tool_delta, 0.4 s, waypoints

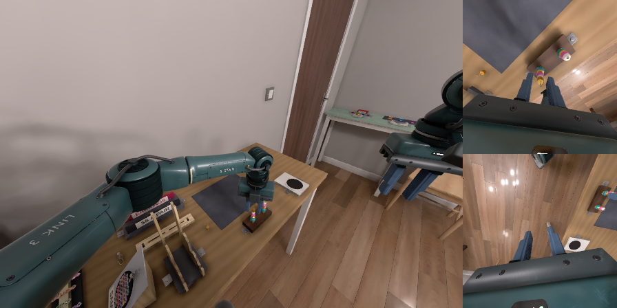R 360 241 245, 0 100 1, -92 -1 38, 31. L 79 450 370, 0 100 0, 97 0 -23, 28. Base. Camera 541, 0 52 86, 100 0 0

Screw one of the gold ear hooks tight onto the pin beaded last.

R500500500500498500500 L499500499500500500481
